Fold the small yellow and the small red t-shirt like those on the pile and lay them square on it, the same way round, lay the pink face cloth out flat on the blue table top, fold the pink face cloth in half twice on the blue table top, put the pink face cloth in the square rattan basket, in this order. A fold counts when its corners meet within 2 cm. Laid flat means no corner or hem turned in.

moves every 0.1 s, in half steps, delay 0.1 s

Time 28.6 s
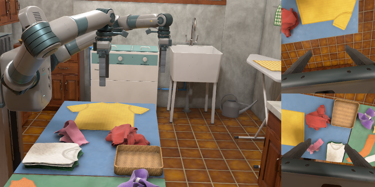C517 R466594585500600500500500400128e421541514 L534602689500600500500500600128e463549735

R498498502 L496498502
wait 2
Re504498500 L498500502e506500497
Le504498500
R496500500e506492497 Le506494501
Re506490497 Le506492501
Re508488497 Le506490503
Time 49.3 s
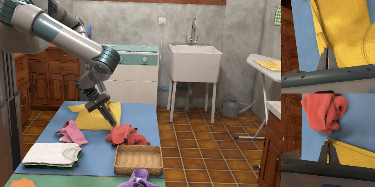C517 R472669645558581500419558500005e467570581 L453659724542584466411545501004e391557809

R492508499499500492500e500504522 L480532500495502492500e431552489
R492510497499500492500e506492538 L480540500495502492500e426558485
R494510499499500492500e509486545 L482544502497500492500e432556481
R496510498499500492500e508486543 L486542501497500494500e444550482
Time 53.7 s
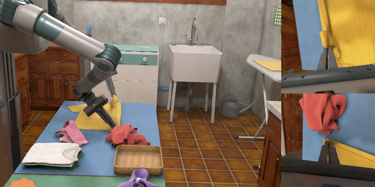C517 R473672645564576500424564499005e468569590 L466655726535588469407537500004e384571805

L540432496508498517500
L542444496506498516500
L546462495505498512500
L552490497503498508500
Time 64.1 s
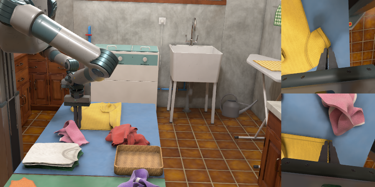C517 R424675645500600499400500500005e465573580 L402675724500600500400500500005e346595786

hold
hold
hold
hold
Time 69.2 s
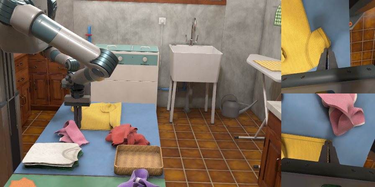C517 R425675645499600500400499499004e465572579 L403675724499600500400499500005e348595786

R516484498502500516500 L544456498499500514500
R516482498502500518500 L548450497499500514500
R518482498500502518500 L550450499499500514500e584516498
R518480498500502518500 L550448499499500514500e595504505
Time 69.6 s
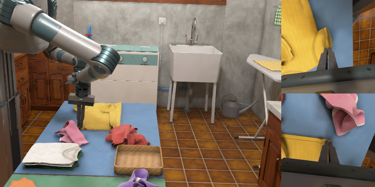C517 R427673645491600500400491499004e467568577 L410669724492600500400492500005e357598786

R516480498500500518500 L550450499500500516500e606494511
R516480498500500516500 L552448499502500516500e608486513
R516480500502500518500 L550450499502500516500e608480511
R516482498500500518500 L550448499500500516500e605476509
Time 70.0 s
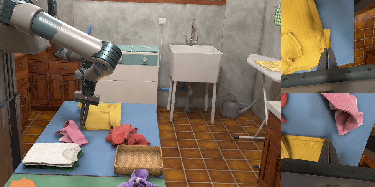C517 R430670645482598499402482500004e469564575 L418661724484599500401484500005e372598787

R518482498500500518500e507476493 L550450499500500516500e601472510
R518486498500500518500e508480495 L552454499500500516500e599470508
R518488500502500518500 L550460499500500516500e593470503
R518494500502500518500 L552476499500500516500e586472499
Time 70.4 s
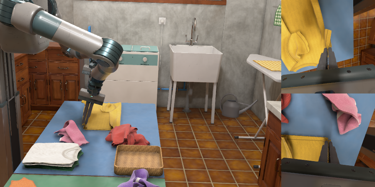C517 R433668645472596499404472500004e470560574 L427653724476597500403476500004e388594789

R520496500502500516500 L552490499500500516500e582476494
R520500498500500516500 L552510499500500516500e577480488
R520504498500500518500 L552524499500500516500e575484484
R522508498500500518500 L554532499500500516500e572486479
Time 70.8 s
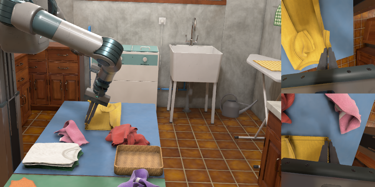C517 R437667645464593500407464500004e470560573 L435651724467595500405467500004e401590788

R522510498500500518500 L554536499500500516500e572486475
R522510498500500516500 L554538499500500516500e571486471
R520508498500500516500 L554540499500500516500e573486469
R520508498500500518500 L554540501502500516500e573488465
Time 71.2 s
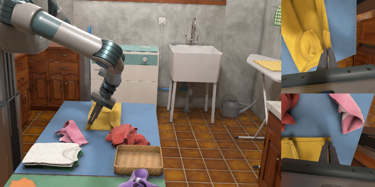C517 R440669645455589499411455500004e469562574 L444657724458591500409458500004e412588784

R520508500502500518500 L554538501502500516500e568496457
R522510500500500518500 L554538499502500516500e568496453
R522508498500500516500 L554536499499500514500e567494451
R518508498501500514500 L548532499501500512500e561496452
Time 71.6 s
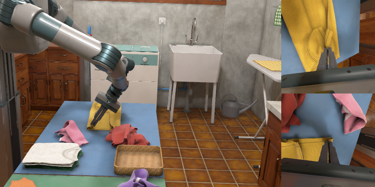C517 R444670645446584499416446500004e468566576 L452664724450586500414450500004e423587778

R514506499501500512500 L540528500501500510500
R510504499501500510500 L530520499501500508500
R506502499 L520512500
hold
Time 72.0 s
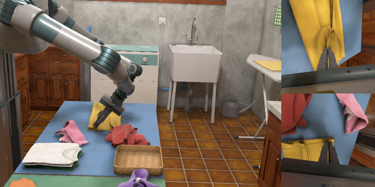C517 R447672645440580500420440500004e467569578 L459669725444583500417444500004e431587772

L504502500
hold
hold
hold
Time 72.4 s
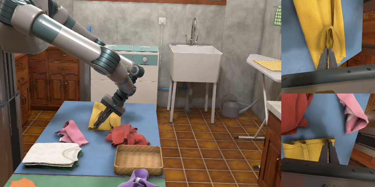C517 R447672645439579500421439500004e467570578 L461670725443582500418443500004e432587770

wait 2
L502496498
L504496498
L512496499
L518496498
L522498498
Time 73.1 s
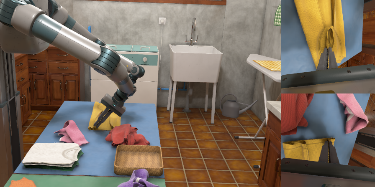C517 R447672645439579500421439500004e466570578 L462670725443582500418443500004e433587770

L522498498
L518498498
L512496499
hold
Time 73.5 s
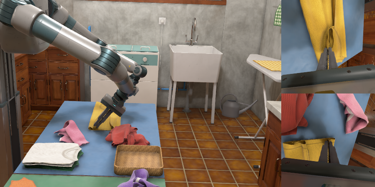C517 R448672645439579500421439500004e467570578 L466670725443582500418443500004e435586767

hold
L500498498
hold
hold
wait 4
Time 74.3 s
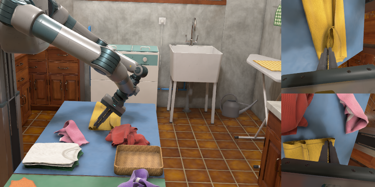C517 R447672645439579500421439500004e467570578 L467669725443582500418443500004e436586767

hold
R496496498 L494496499
R492492499500500502510 L492494499500500500509
R490490497 L488492499
R488490497500500500506 L488490499500500500506
R488490497 L488490499
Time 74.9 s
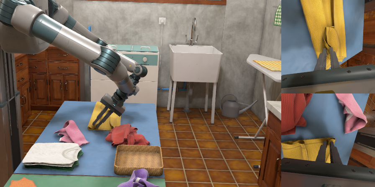C517 R447671645439579500421439500020e467570578 L466669725443582500418443500020e435586767

R490492499500500500508 L490490499500500500508
R496494498 L496492498
R504494500 L504494498
R516496498 L516496498
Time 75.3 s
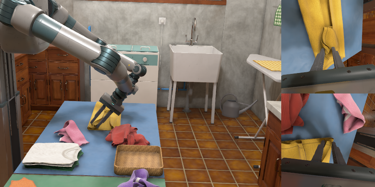C517 R446670645439579500421439500028e467569577 L464668725443582500418443500028e435586769

R528496499 L528496497
R536496498 L536496498
R538496498 L540496498
R540496498 L540496498
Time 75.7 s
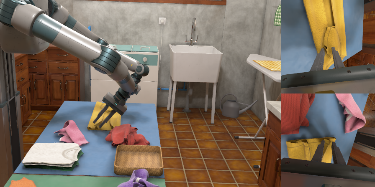C517 R450670645438579500421438500028e467569578 L469668725443582500418443500028e437585766

R540496498 L540494498
R540494498 L540494498
R538494498 L538494498
R530496499 L532496499
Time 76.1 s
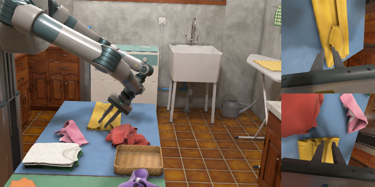C517 R457669645438579500421438500028e467569581 L476667725443582500418443500028e441584762

R522496498 L522496498
R512498499
L504496500
hold
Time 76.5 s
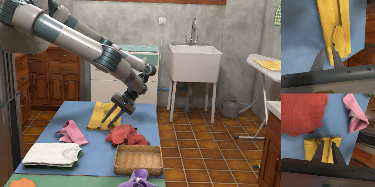C517 R460669645438579500421438500028e468568583 L479667725443582500418443500028e444583759

hold
hold
R498492498502498498500 L502488496502498498500
R498484498503494494504 L503474494503496494505
R496468498509490487500 L507452489505492487500
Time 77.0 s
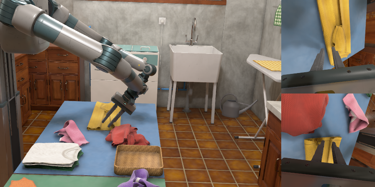C517 R461668645439579500421439499028e468568583 L480666724443582500418443500028e445583759

R494454499512484483506e517452468 L508434483508486481500
R490448499516476480500e519442468 L507434465510478479500e492474537
R486448499516470478500e517444472 L503446449512468479500
R482462498516464480500e512458483 L497468432510462483500
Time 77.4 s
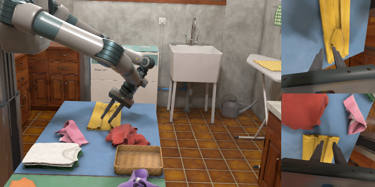C517 R460662645447584499416447488034e470562578 L481658721452588500413452491033e443580765

R480476498514460482500 L494484422511458487500
R478488496513456485500 L491496414511456487500
R476494496513456487500 L491502412511454487500
R474498497513456487500 L489504413511454487500
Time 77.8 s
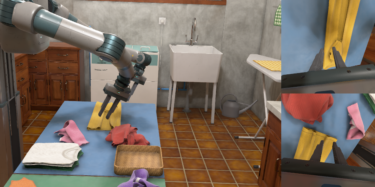C517 R457658645456590495417457466034e472555576 L481655709460591495414460468033e442581765

R474498497513456487500 L489504413511454487500
R474500497513454487500 L489502413511454489500
R474500499511454487500 L491502412511454487500
R474500499511454487500 L491504414511454487500
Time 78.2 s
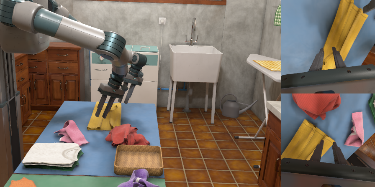C517 R453658645464593492425466443034e472553576 L480656696468594492422469445033e441585762

R474500501513456485500 L489504413511454487500
R474500499513456485500 L491504414509454487500
R474500499513456485500 L491504414511454487500
R474500501511456487500e505486512 L490504417511454487500
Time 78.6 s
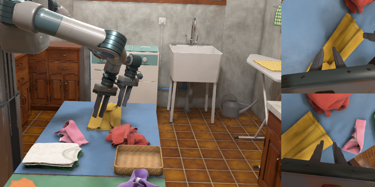C517 R449659645474596490439476425034e473552578 L479657683477597491437478426033e441589756

R474500501511456487500 L489504415511454487500
R474500501511454487500 L492502416511454487500
R474500501513454487500 L492502416511454487500e501536430
R474498501513454487500 L490502417511454487500
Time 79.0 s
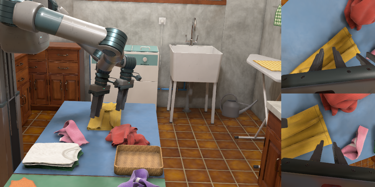C517 R446659645484598491458485411034e474550580 L477658670485599492456486411033e441594748

R474498503513456487500 L490502417511454487500
R474498503513456485500 L492502418511454487500
R474500503511458485500 L492502418511456487500e510518423
R476500502511462487500 L491502429509460489500e517504432
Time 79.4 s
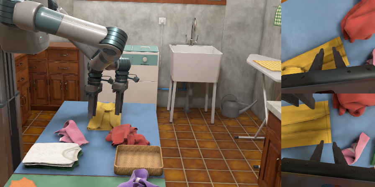C517 R442659645493600495480494402034e474549581 L476659657494600495479494402033e441599736

R480500502509468489500 L492502441509466489500e518498444
R486498503507476493500 L494500456505474493500e516494458
R488498503504482496500 L495500470504484496500e515492472
L498498484502490496500e513492485
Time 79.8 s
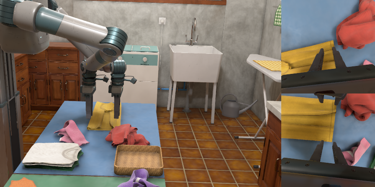C517 R439659646499600499497499400034e474550582 L475659648499600499497499400033e443600727

hold
L498498496
L496498498500500500500
hold
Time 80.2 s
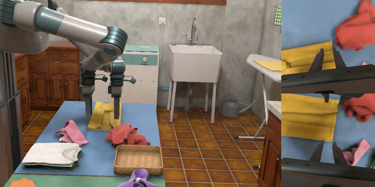C517 R439659646500600500500500400034e474549582 L475659646501600500500500400033e445599725

hold
hold
hold
L498500502
R498500500
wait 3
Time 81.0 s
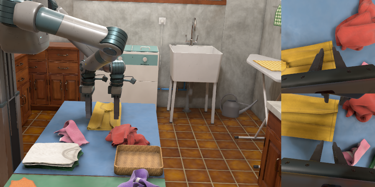C517 R439659646500600500500500400034e474550582 L475659646500600500500500400033e445599725

L500498500
R500498500
R502498500 L504498500 B498501500
R506498497 L506498497 B496501500
R508498497 L508498497 B495501500
R512498495 L512498495 B494502500
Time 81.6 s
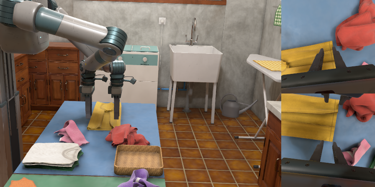C517 R438659646500600500500500400034e473549582 L475659647500600500500500400033e444599726

R518500494 L516498494 B493502500
R519500494 L519498494 B492503500
R523498492 L523498494 B491503500
R525498491 L525498493 B489503500
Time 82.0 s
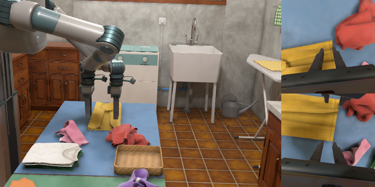C517 R438659646500600500500500400034e471548582 L474659647500600500500500400033e442598725

R527498491 L529498491 B488503500
R529498489e503480488 L531496489 B488504500
R533498489 L533498489 B487504500
R537498488 L535498490 B486504500
